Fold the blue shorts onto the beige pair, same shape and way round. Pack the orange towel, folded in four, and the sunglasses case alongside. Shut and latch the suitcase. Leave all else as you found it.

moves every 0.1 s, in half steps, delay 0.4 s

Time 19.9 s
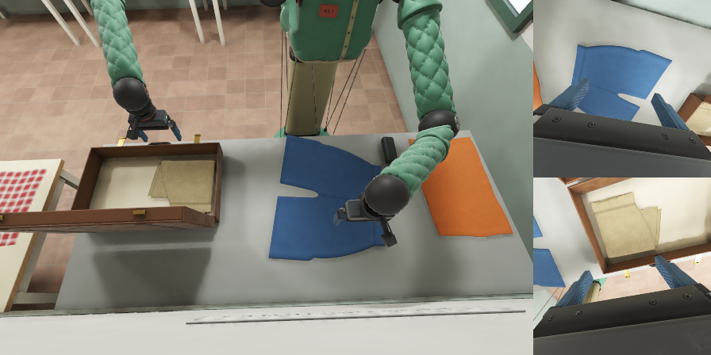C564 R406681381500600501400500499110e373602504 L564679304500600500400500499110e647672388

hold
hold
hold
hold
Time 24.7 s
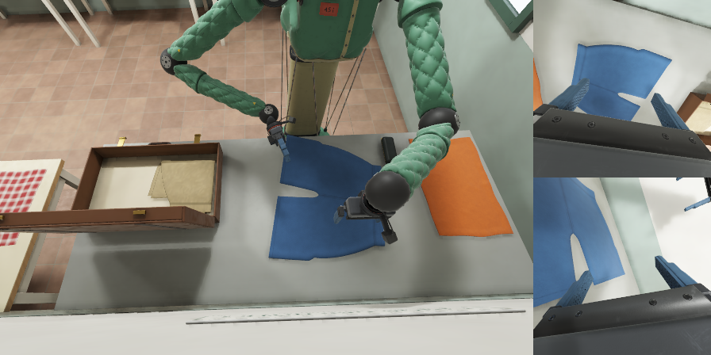C564 R520730388531528409474410464110e395695499 L564678304500600500400500498110e646672388

R516534562532542458500e531538503
R513532563530540463500e529534504
R513530563528540467500e527532503
R515526564527538469500e527530503
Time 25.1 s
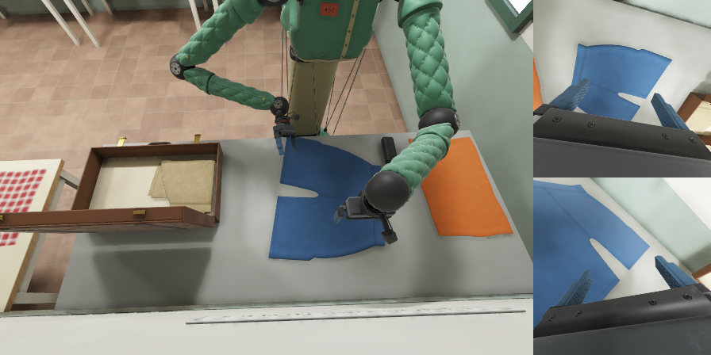C564 R523739400515545412431441458110e402704502 L564678304500600500400500498110e646671388

R514522561525536474500e527528503
R512520560523534478500e525526503
R514516557521532479500e523522502
R511512553519528482500e521520503
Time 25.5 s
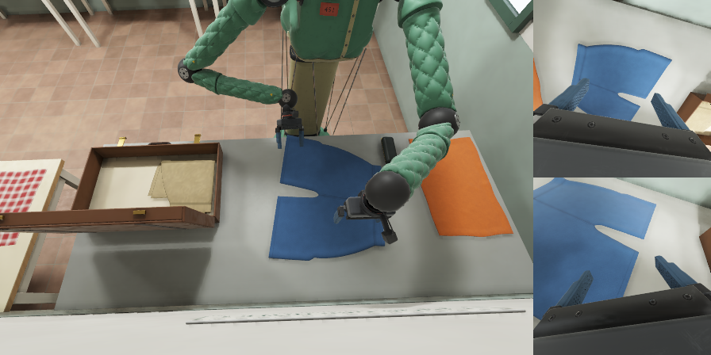C564 R526746414504560420408471473110e408711504 L564678304500600500400500498110e646671388

R510510551517526486500e519520502
R508508545514524489500e518518499
R508504541513522491500e516514499
R508504535510518492500e513512500
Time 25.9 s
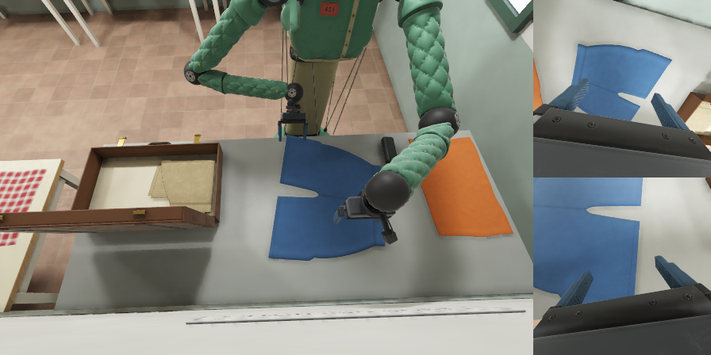C564 R529750426497572431401490493110e413716507 L564678304500600500400500498110e646671388

R506502529510514493500e510510498
R504502524507512494500e508508497
R505500518503508497500e506506496
R505500513503504499500e505504494
